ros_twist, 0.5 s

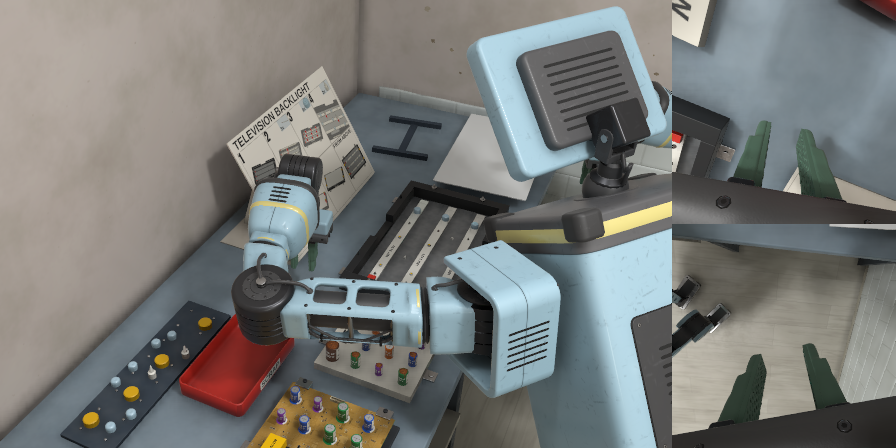R 439 -261 143, 1 0 -100, 85 -52 1, 36. L 513 372 81, 0 -1 -100, 62 78 -1, 26. Base. Camera -577 804 1025, 74 -34 -59, -42 -91 1

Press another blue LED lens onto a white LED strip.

right_twist: {linear: {x: 0.000, y: 0.000, z: 0.000}, angular: {x: 0.00, y: 0.00, z: 0.00}}
right_gripper: {position: 0.036}
left_twist: {linear: {x: -0.020, y: 0.242, z: 0.001}, angular: {x: 0.00, y: 0.00, z: 0.00}}
left_gripper: {position: 0.026}
cmd_vel: {linear: {x: 0.000, y: 0.000}, angular: {z: 0.000}}
